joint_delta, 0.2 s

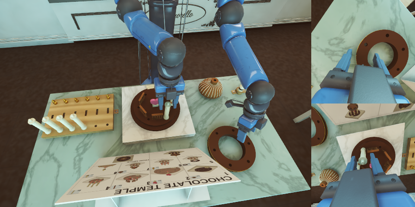R joints -29 23 79 -3 -95 19, 543 31 148, 14 2 -99, 17 -99 0, 43. L joints 13 22 59 -10 -64 30, 604 371 39, 26 22 -94, 64 -77 0, 66. Torso joints 832. Base. Camera 846 -6 635, -53 -2 -85, -4 100 1

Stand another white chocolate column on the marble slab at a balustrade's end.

R500501523500476499500 L500500501500500500500 B500500500
